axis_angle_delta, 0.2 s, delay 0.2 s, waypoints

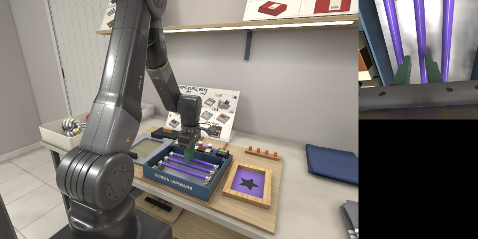R 450 -32 872, 0 0 -100, -100 0 0, 24. Base. Camera -158 -326 1286, 82 46 -34, 49 -87 0

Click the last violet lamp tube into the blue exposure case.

position: 3.2 0.0 3.5; rotation: 0.11 -0.39 0.92 0.2; gripper: 2.1
base: 0.0 0.0 0.0
